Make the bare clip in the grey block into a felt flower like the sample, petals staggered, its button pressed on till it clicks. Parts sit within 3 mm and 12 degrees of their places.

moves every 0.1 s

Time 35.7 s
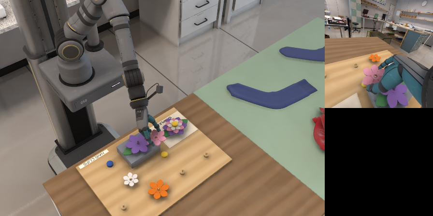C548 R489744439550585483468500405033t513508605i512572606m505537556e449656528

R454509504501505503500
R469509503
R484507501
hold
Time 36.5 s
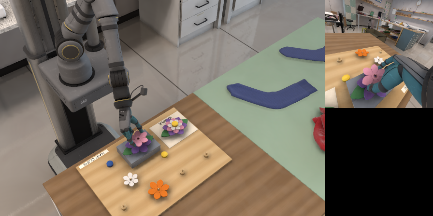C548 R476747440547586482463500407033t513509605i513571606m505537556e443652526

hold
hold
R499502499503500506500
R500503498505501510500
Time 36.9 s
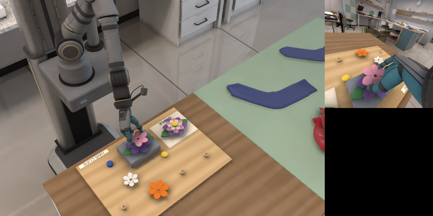C548 R476747440546587482463500407033t513509605i513571606m505537556e444653526

R501503498505501510500
R501503499
R500505499501500502500
R499509499
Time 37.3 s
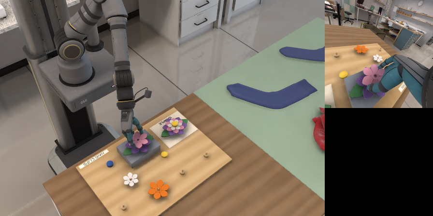C548 R476749440538591486463501407033t513509605i513571606m505537556e451658531

R499510499
R499510499
hold
hold
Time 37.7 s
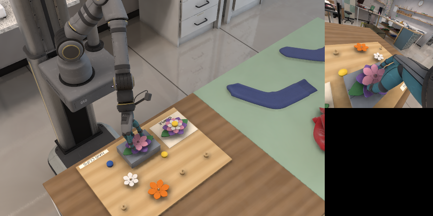C548 R476752440538591486463501407033t513509605i513571606m505537556e451658529

R500501500
hold
hold
Rt500503500i500498500
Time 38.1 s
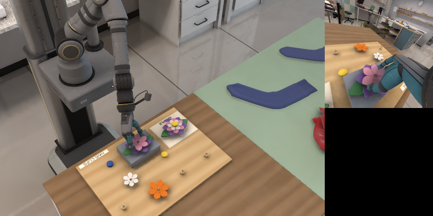C548 R476752440538591486463501407033t513509605i513571606m505537556e451658529

R500500499t500499500i499500500
Ri500501500
Rt500498500i500502500
Rt500498500i501502500
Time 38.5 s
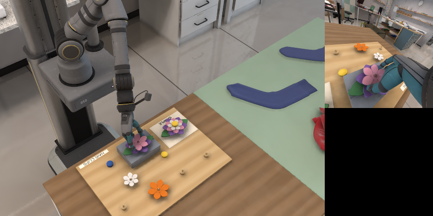C548 R476752440538591486463501407035t513507605i513573606m505537556e451658529

Rt500497500i500503500
Rt500491500i500508500m500500503
Rt499489499i499510499m500500504
R500497500t499501500i499498500m500500506
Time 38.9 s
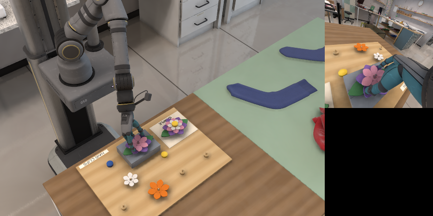C548 R476752440538591486463501407045t513500605i513580606m505537558e451658529

R500489499i499493500
R498482495499504500500t500501500i500498500
R495480487498514498500t500504500i500496500m500500499
R494483479496523497500t500501500i500498500m500500501
